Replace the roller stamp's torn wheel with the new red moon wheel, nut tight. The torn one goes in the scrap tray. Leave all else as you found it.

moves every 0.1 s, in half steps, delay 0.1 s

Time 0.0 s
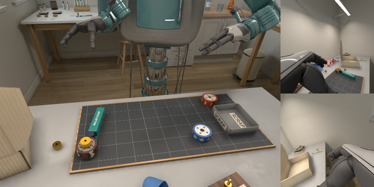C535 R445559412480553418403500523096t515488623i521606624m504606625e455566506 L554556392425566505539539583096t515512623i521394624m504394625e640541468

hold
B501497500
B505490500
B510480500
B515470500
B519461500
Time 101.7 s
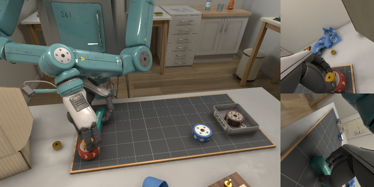C535 R468604364499590456600498494021t513528624i521564625m503565624e375555403 L466597333500600500430500571021t515472624i524435625m506436625e498569401

L501502498500616500500t501483495i499508498m499509496e614502515
L501502498499622502500t502481494i499509497m499510496
L501502498501624502500t502478493i498510497m499511495
L501502498501622502500t502476492i498511497m500512495
L501502498501620502500
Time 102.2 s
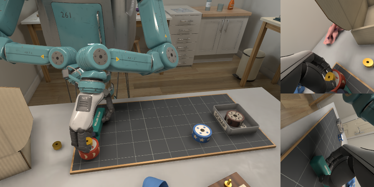C535 R468604364499590456600498494021t513528624i521564625m503565624e375555403 L466597333501600501520499598019t516470624i524436625m505437625e524568404

L501502498501618502500
L501502498501616502500
L501502498501616502500
L501502498501618502500
L501502498499620502500t500479493m500511496
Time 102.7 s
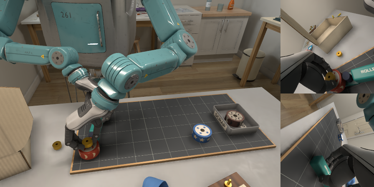C535 R468604364499590456600498494021t513528624i521564625m503565624e375555403 L466597333501600501596499529018t516470624i524436625m506437625e532555393

L499502498499618502500t500491497i499505498m500505498
L499502498500612500500t500501500i500499500m500499500
L500500500500590500500
L501500498500548500500t500501500i500498500m500498500
L501502498500496500500t499501500i500497500m500498500
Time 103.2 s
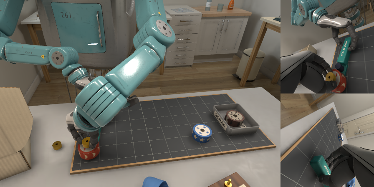C535 R468604364499590456600498494021t513528624i521564625m503565624e375555403 L466597333500600501576501436022t517473624i524435625m506436625e509541378

L501504496499444498500t499503500i500496500m500496500
L503504497501410498500
L504504499500392500500
L502502499500382500500i500499500m500498500
L501502498500380500500
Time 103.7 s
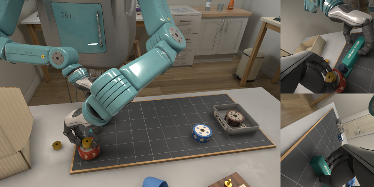C535 R468604364499590456600498494021t513528624i521564625m503565624e375555403 L466597333501600500598499480029t516476624i524431625m506432625e523550386

L501502498499382502500i500499500e538550568
L500502500499382502500t499501500
L499502498499382502500m501499500
L499502496500382500500e452552534
L499502496500378500500
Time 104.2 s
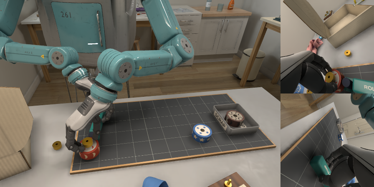C535 R468604364499590456600498494021t513528624i521564625m503565624e375555403 L466597333500600501564499577031t515476624i524430625m506430625e532562401

L501502498500376500500
L501502498501376498500e395522494
L501504498501376496500
L501502498501380496500e387490475
L498502501501418498500
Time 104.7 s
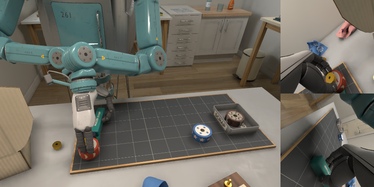C535 R468604364499590456600498494021t513528624i521564625m503565624e375555403 L466597333499600500459500591032t515477624i524430625m507430625e508571403

L498502501501464498500
hold
L501502498502500499500
Lt500498500m500501500
Lt500492500i500506500m500507500
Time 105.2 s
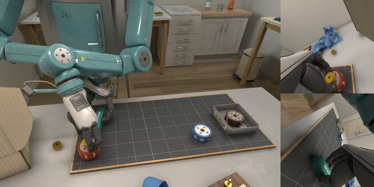C535 R468604364499590456600498494021t513528624i521564625m503565624e375555403 L466597333500600500428500570032t515477624i524430625m507430625e497569401

Lt500489500i500511500m500511500
Lt501493499i500503500m499503499
Lt502483494i499506498m499506497
Lt503470487i498510495m499512493
Lt504467485i498514495m499515493
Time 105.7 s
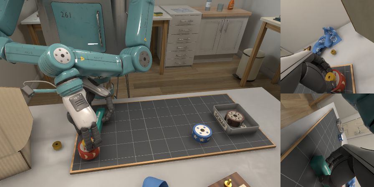C535 R468604364499590456600498494021t513528624i521564625m503565624e375555403 L466597333500600500429500570021t515471624i524435625m506434625e497569401

L502500499500526500500t504467486i498515495m499517493
L503500497500560500500t503468486
L503500497500578500500
L503500497500584500500m500515493e587500509
L503500497499586502500
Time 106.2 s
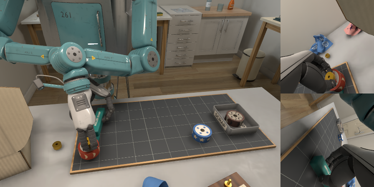C535 R468604364499590456600498494021t513528624i521564625m503565624e375555403 L466597333500600500457500590018t517469624i524437624m505436624e507571403

L503500497501586502500
L501500496501584502500
L501500496499582502500
L501500496499556502500
L501500496499524502500
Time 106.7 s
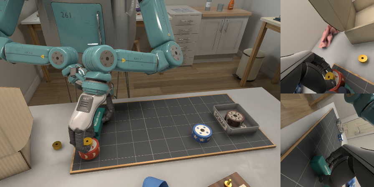C535 R468604364499590456600498494021t513528624i521564625m503565624e375555403 L466597333500600501524499597017t517469624i524437624m505436624e526567403

Lt500468485
hold
L501500496500502500500
L501500496500518500500
L501500496500538500500
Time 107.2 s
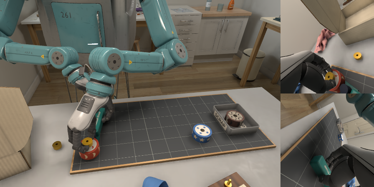C535 R468604364499590456600498494021t513528624i521564625m503565624e375555403 L466597333500600500541500591017t516469624i524437624m505436624e529566403

L501500496500550500500
L499500496500552500500
L499500496499552502500
L499500496499554502500
L499500496502554501500
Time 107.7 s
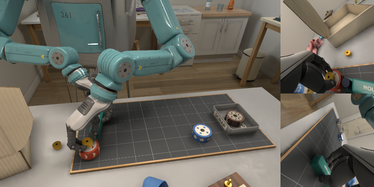C535 R468604364499590456600498494021t513528624i521564625m503565624e375555403 L466597333500600500574500567017t517469624i524437625m505436624e534560400

L499500496502552501500t498469486
L499500498499538502500
hold
Lt494468486i498516495m501513495
hold
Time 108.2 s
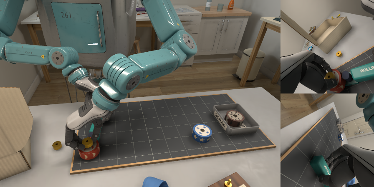C535 R468604364499590456600498494021t513528624i521564625m503565624e375555403 L467597333500600500593500537017t520468624i524436625m505437624e533557395

hold
L498500499500514500500
L498500499500528500500t493468486
L498500499502526501500
hold
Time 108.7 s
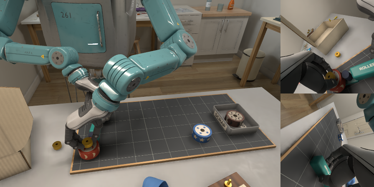C535 R468604364499590456600498494021t513528624i521564625m503565624e375555403 L467597333500600500596500529017t519469624i524436625m506437625e532556394

L499500498
Lt492468485m500513494
Rt506538482i499475489m502488495 Lt493472488i498513495m500511495
R494526500t502517495i500489497m501495498 Lt496488496i499506498m500505498
R496522501t500499500i500501500m499500500 Lt500501500i500499500m500499500
R496516501t500499500m499501500 Li500499500
R498508499t501499500i500502500m499502500 Lt499501500i500498500m500498500
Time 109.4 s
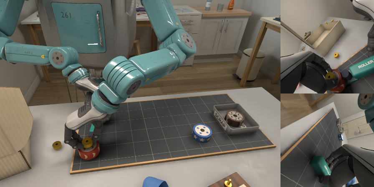C535 R468605365498590457600499494023t512527624i521564625m503565624e375555403 L466597333500600500597500525019t520470624i524436625m506437625e532555393

R501496498t501498500i500501500m500502500 L500500500t499501500i500498500m500498500
R501494498t501496500i500504500m500504500 L500498500t498504500i500496500m500495500
R502494499t502489500i500511500m501510500 L500490500t496512500i500490500m500488500
R502494501i500512500m501510500 L502478501t496515500i500487500m500486500
R502482501t501493501i500508501m501507501 L502464501t497511500i500491500m500490500
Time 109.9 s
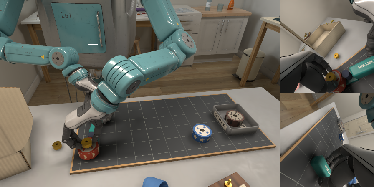C535 R468605364498591458600500494034t513522624i521570625m503571624e375555403 L466596333500600500597500524030t519475624i524430625m506430625e531555393

R500468500 L502456501t498501500i500501500m501501500
R498454501 L505452504498500499500t499502500i500498500m501499500
R494444505t501500500m500501500 L512452508496500501500t499507500i500492500m500493500
R481440509t501495500i500506500m500506500 L528450517486500504500t499514500i500485500m500485500
R464442516t501489500i500512500m500512500 L544448526477500508500t499515500i500485500m500485500
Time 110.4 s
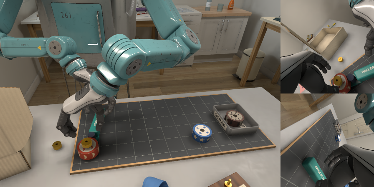C535 R467595365498591458600500494049t515515625i521578626m504578625e374551400 L468585334500600499597501524050t516486624i524421625m507421625e535551392

R444440527t500485500i500515499m501515500 L554448531470500510500
R427440537 L557452534467500511500
R426448538 L551458532472500510500
R436458533m500502500 L542466527477502508500e561474556
R452470521 L530476517484502504500
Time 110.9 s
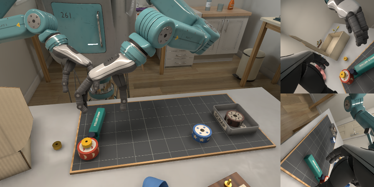C535 R452579372498590457600500495079t515500625i521594625m504594625e359546401 L480571340491596473596515522080t515501624i524406625m507406625e554548406

R469480514 L519486512491500503500
R483490508 L509492505495500503500
hold
hold
hold
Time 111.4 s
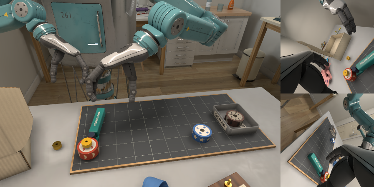C535 R445574376498591458600500494080t515499625i521594625m504594625e352543403 L485567343488593465596520520080t515501624i524406625m507406625e561545413

hold
hold
hold
R502500501 L499502502
hold
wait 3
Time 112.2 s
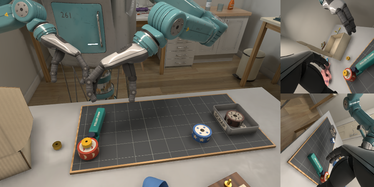C535 R445574376498591458600500494080t515499625i521594625m504594625e352543403 L485567343488593465596520520080t515501624i524406625m507406625e561545413

hold
hold
hold
hold
hold
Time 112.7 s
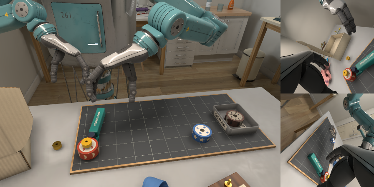C535 R445574376498591458600500494080t515499625i521594625m504594625e352543403 L485567343488593465596520520080t515501624i524406625m507406625e561545413

done
